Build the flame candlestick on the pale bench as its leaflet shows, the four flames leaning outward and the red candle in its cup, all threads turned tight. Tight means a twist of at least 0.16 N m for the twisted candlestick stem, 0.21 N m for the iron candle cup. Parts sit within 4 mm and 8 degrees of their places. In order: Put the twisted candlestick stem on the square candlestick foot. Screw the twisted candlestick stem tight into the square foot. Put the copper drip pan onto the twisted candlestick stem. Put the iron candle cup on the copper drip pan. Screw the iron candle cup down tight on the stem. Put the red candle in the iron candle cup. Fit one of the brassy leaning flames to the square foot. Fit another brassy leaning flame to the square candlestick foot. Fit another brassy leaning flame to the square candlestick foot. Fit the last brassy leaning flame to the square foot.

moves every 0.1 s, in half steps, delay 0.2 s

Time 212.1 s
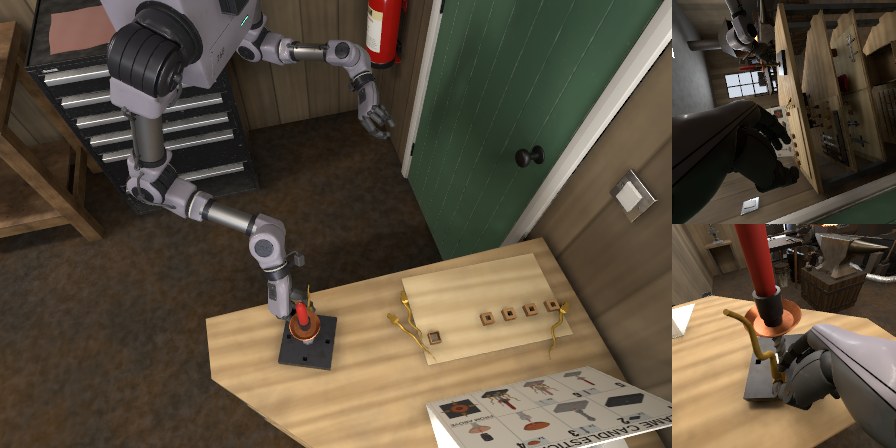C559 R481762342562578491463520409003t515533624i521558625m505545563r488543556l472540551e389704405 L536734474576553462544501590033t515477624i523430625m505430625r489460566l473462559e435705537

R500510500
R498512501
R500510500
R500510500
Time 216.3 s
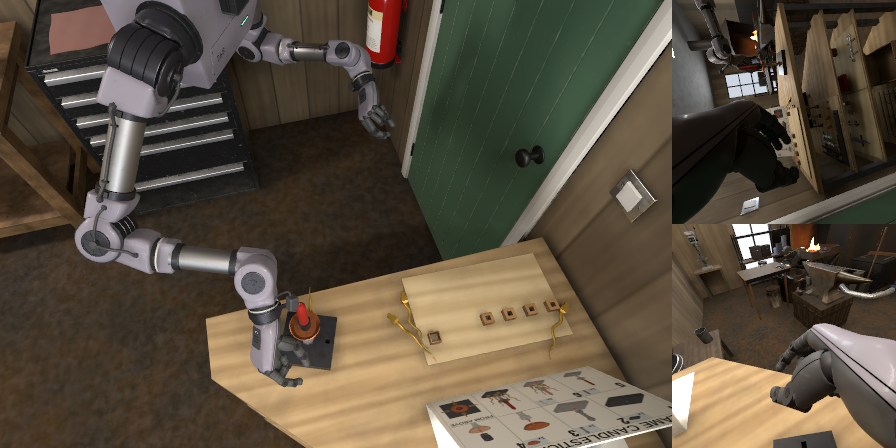C559 R483723299563575478451517414011t515528624i522565625m505544574r489540566l473538559e387683354 L536734474576553462544501590033t515477624i523430625m505430625r489460566l473462559e435705537

R517474494
R505492497
hold
hold
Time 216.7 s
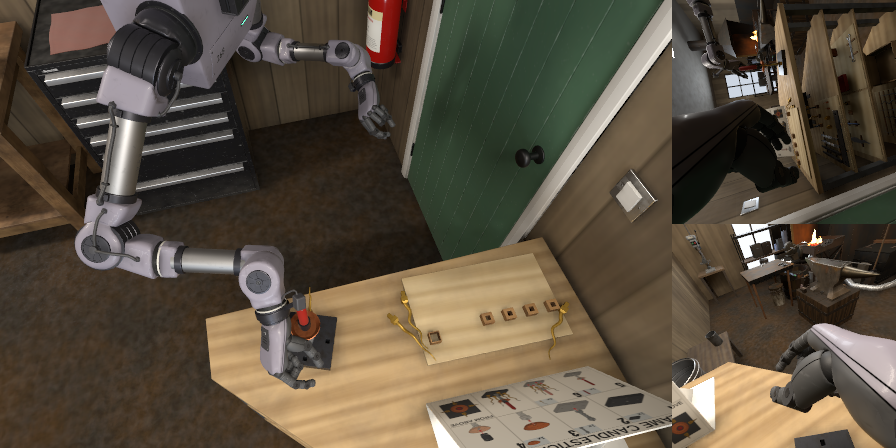C559 R488716297566572479452519415011t515528624i522565625m505544574r489540566l473538559e389681351 L536734474576553462544501590033t515477624i523430625m505430625r489460566l473462559e435705537

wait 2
B501498502
B502494509
B503487518
B505479527
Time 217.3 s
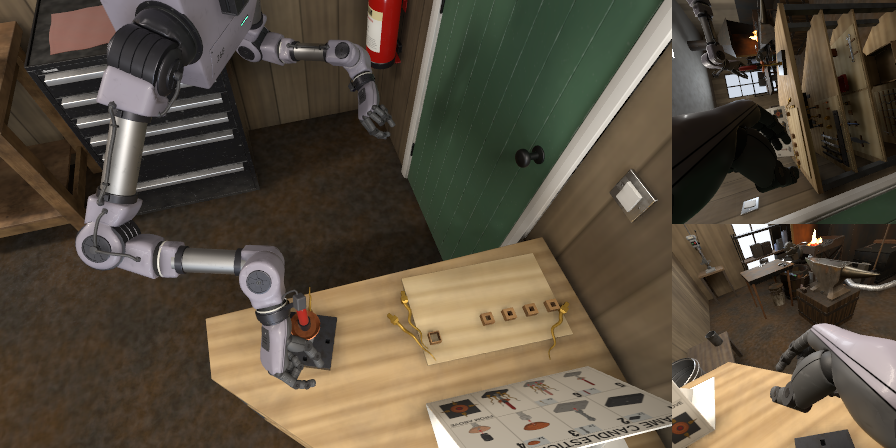C559 R488716297566572479452519414011t515528624i522565625m505544574r489540566l473538559e391681349 L536734475576553463544501590033t515477624i523430625m505430625r489460566l473462559e434705536

B506472536
B508466544
B510459553
B512455559
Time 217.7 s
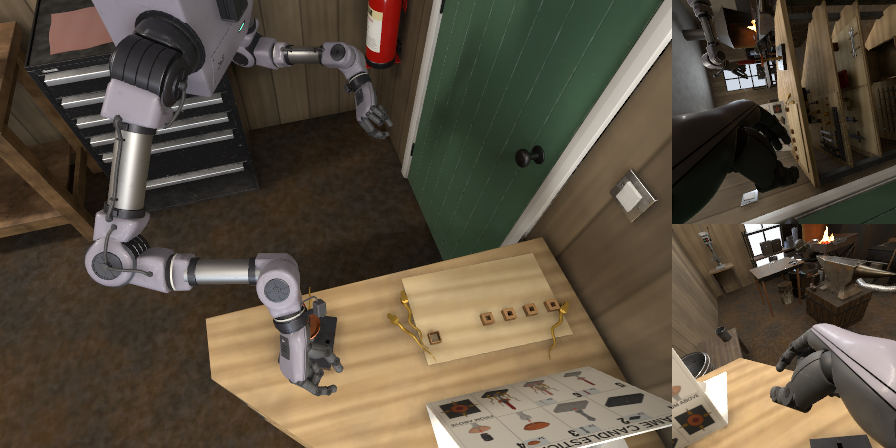C559 R503716294568572485460519410011t515528624i522565625m505544574r489540566l473538559e402682335 L534734475579553469535501594033t515477624i523430625m505430625r489460566l473462559e426705525

B513450566
B514447570
B515443574
B517440579
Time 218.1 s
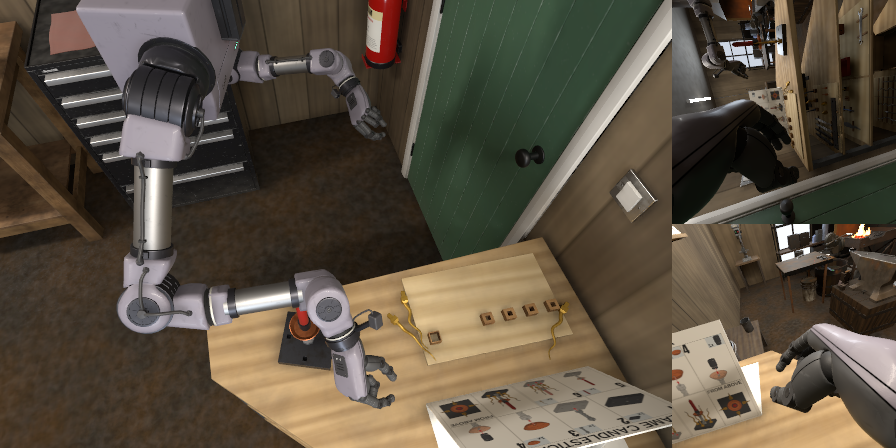C559 R533716290569572498477519405011t515528624i522565625m505544574r489540566l473538559e427682312 L530734474583553484518502598033t515477624i523430625m505430625r489460566l473462559e415705502

B517440579
B517439580
B517438581
B517439581
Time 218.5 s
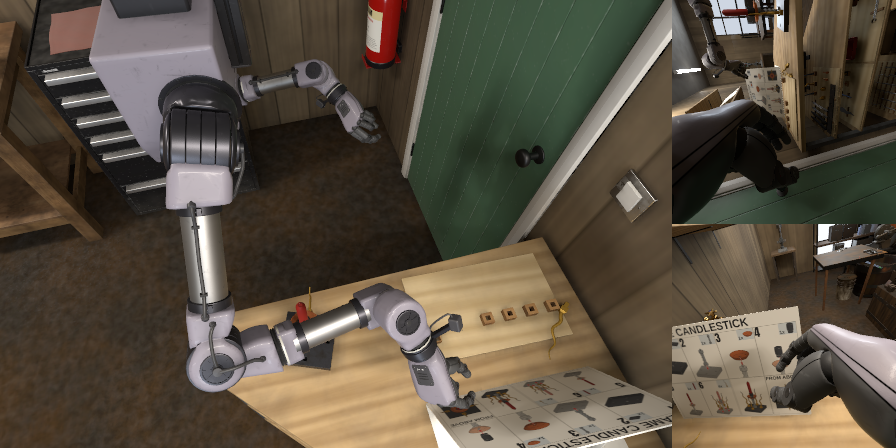C559 R571716293568572514500519402011t515528624i522565625m505544574r489540566l473538559e464682289 L525734472584553504494502600033t515477624i523430625m505430625r489460566l473462559e406705472

B516441578
B516444574
B514447569
B513451565
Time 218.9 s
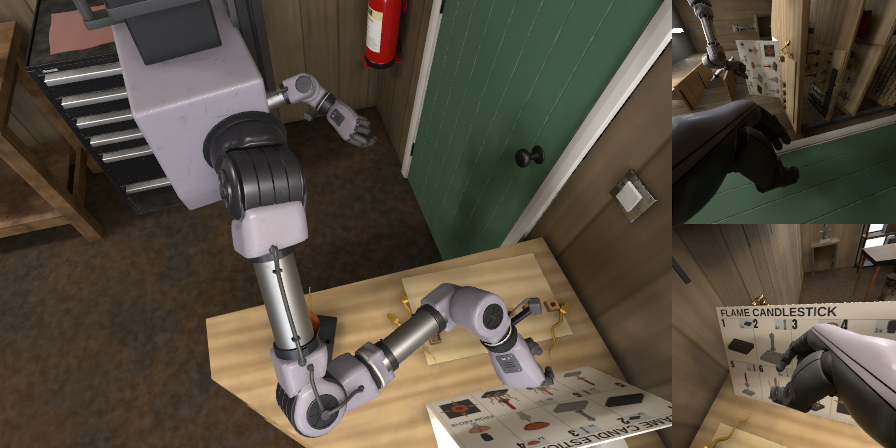C559 R608716306562572530524519405011t515528624i522565625m505544574r489540566l473538559e504682277 L521734468581553524470502595033t515477624i523430625m505430625r489460566l473462559e405705441

B511456559
B510461551
B508467543
B506474534
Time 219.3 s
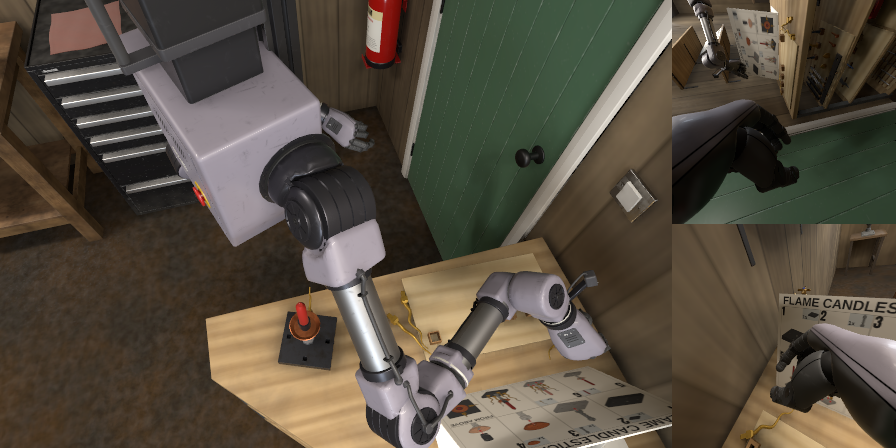C559 R634716322556572541541519411011t515528624i522565625m505544574r489540566l473538559e536682274 L518734465575553539453501588033t515477624i523430625m505430625r489460566l473462559e410705417

B504480526
B503487517
B501494508
hold
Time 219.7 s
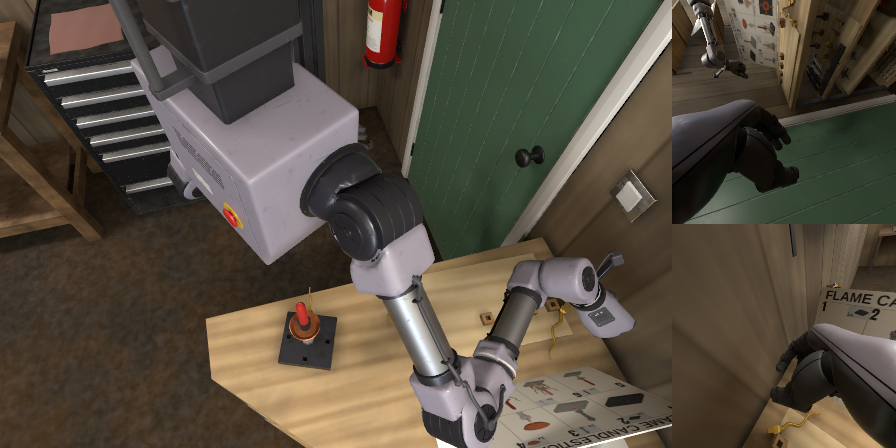C559 R646716332551572546550519415011t515528624i522565625m505544574r489540566l473538559e551681274 L517734463571553546445501583033t515477624i523430625m505430625r489460566l473462559e413705407

hold
hold
hold
R503534510510506497500t500503500i500498500
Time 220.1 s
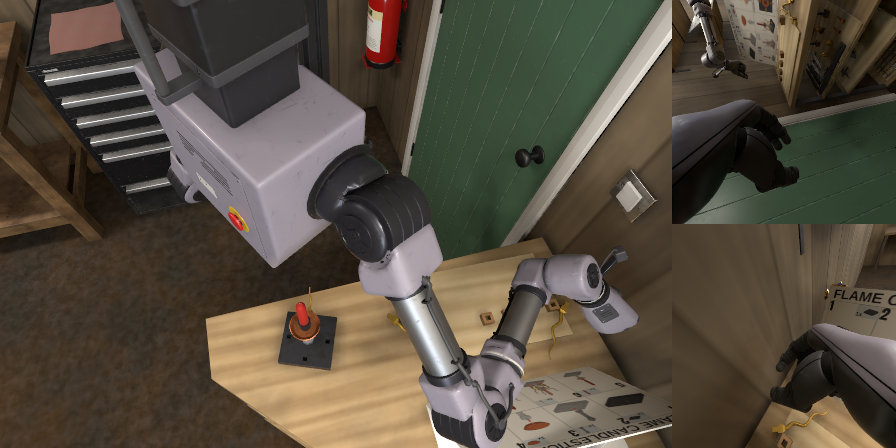C559 R647716333551572547550519416011t515528624i522565625m505544574r489540566l473538559e551681274 L517734463570553547444501583033t515477624i523430625m505430625r489460566l473462559e413705406

R504570522519512497500t500505500i500496500
R501594538521514496500
R501600542515514495500t500504500i500496500
R497606544506512495500t500504500i500496500
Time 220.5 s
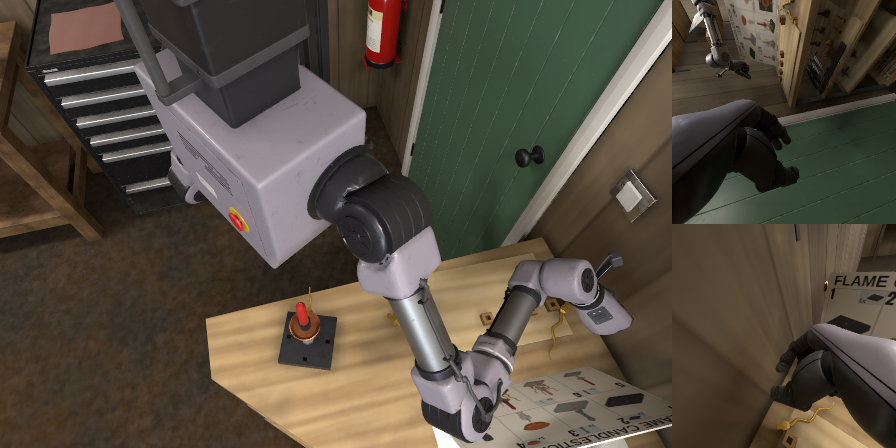C559 R648726336554567550546526415007t515531624i522562625m505544574r489540566l473538559e545693285 L517734463570553547444501583033t515477624i523430625m505430625r489460566l473462559e413705406

R494604546496510497500t500504500i500496500
R493592539490506498500t500502499i500498499
R496580531488502499500t501509497i499491497m500500498r500500499l500500499
R496566518t500499500i500499500m500499500r500500501l500500501
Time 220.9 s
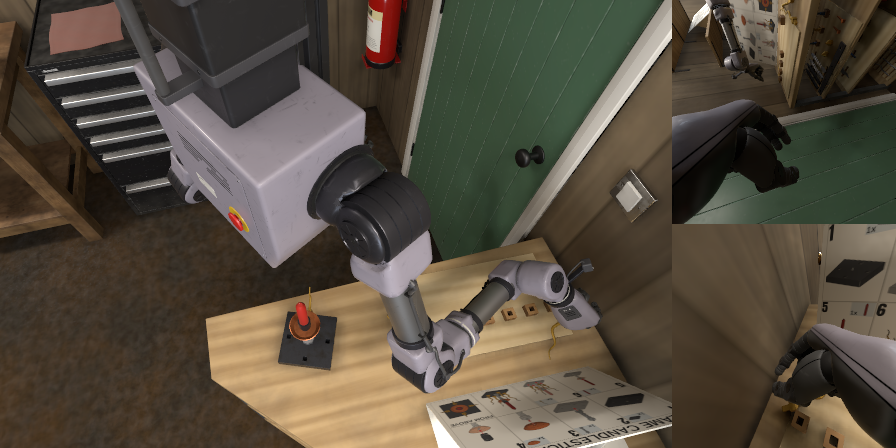C559 R647747345560565547540527412000t515536624i521557625m505544574r489540566l473538559e538704307 L517734463570553547444501583033t515477624i523430625m505430625r489460566l473462559e413705406

R497550508t501507498i500494498m500500499r500500499l500500499
R498528501498500501500t501513495i499488494m500500497r500500497l500500497
R500510500t502520492i498482491m500500497r500500497l500500497
R500502500500500500500t502514494i499487494m500500497r500500497l500500497
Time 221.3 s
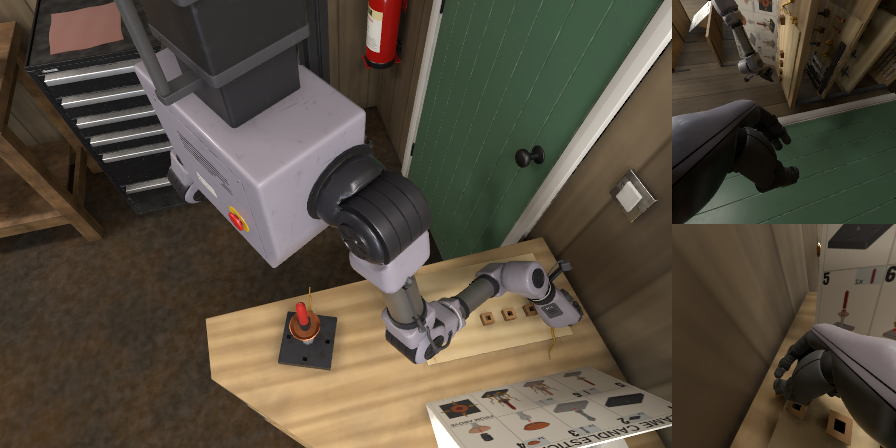C559 R647760349560567544540523411000t516541623i521552623m505543573r489540565l473538559e538705314 L517734463570553547444501583033t515477624i523430625m505430625r489460566l473462559e413705406

Rt502504498i500496498m500500497r500500497l500500498
Rt501493502i501507503m500500504r500500503l500500503
Rt501495502i501505502
Rt500498501i500502501m500500502r500500502l500500501
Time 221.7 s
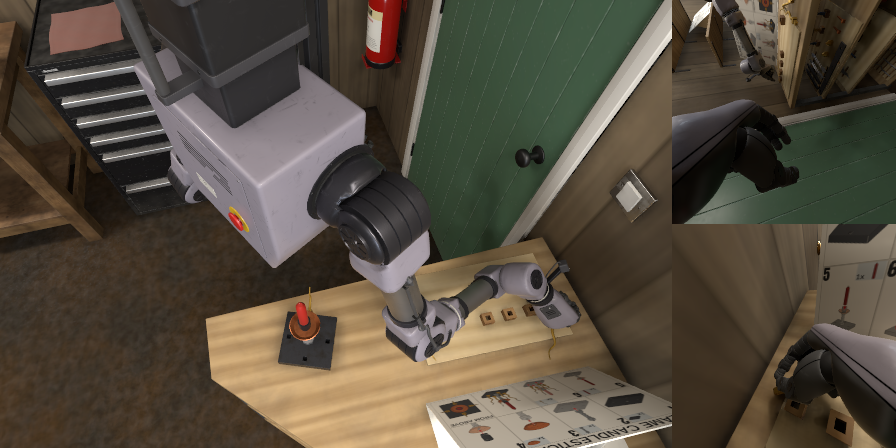C559 R647761349560567544540522411000t514542622i521551623m505544569r489540561l473538555e538705314 L517734463570553547444501583033t515477624i523430625m505430625r489460566l473462559e413705406

Rt501509497i499492496m500500497r500501498l500501498
Rt502517493i499484492r500500497l500500497
R500504500t502516494i499485493m500500497r500500497l500500498
R499510498t502506498i500495498m500500497r500500497l500500498
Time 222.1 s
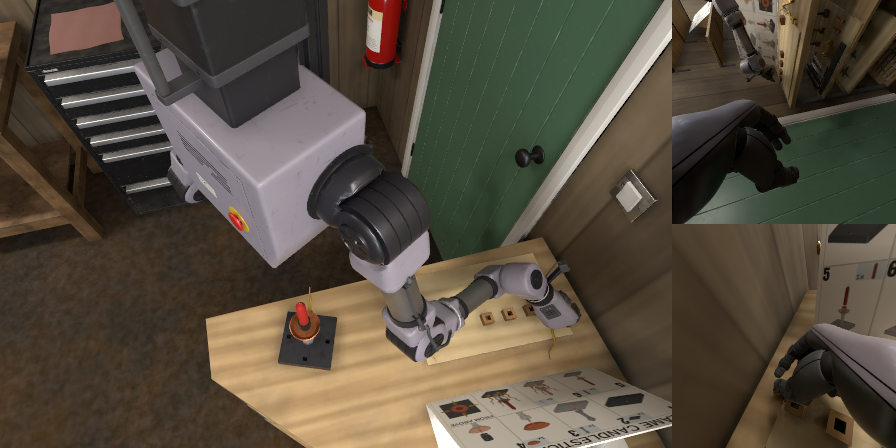C559 R647761349560567544540522411000t515542622i521552623m505543571r489540563l473538557e538705314 L517734463570553547444501583033t515477624i523430625m505430625r489460566l473462559e413705406

R499512498t501496501i500504502m500500497r500500497l500500498
R500510500m500500497r500501497l500501498
R500510500m500501498
R500512500t501503499i500497499m500501500r500501500l500501500
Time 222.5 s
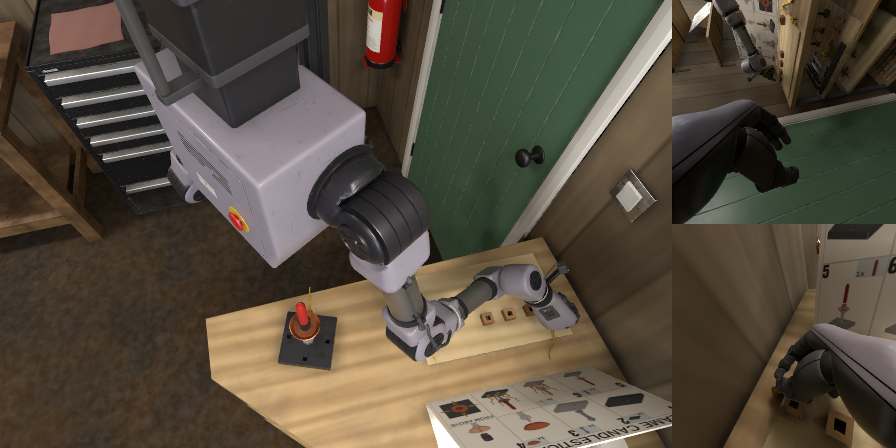C559 R647763348560567544540522411000t514542622i521553624m505543567r489540560l473538554e538705315 L517734463570553547444501583033t515477624i523430625m505430625r489460566l473462559e413705406

R499512498t502511496i499489495
R500510500t503518493i499483491m500500499r500501500l500501499
R500510500t502515494i499486493m500500497r500501498l500501498
R500510500t502505498i500495498
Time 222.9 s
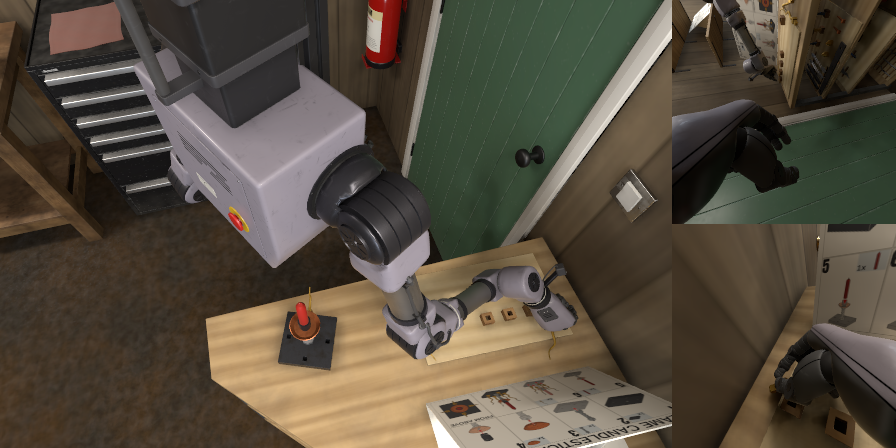C559 R646765348560567544540522411000t515543622i521551623m505544567r488542559l473539554e538705316 L517734463570553547444501583033t515477624i523430625m505430625r489460566l473462559e413705406

R500510500t501495501i500504501m500500497r500501498l500501498
R500510500t501495501i500504501m500501499l500500499
R500510500i500503501m500500502r500499501l500499501
R500500500t500503499i499496498m500499504r500498503l500499503
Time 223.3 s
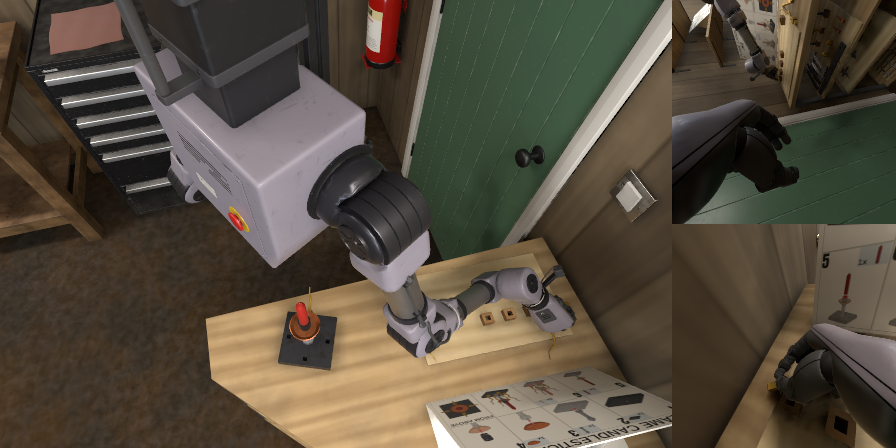C559 R647767348560567544540523411000t514542622i521553624m505544563r488543556l472540551e539705317 L517734463570553547444501583033t515477624i523430625m505430625r489460566l473462559e413705406

R498498501t501512496i499486494m500499503
Rt502518493i499482491m500501500r500501500l500501500
Rt502516493m500501498r500501498l500501498
Rt502515493m500501498
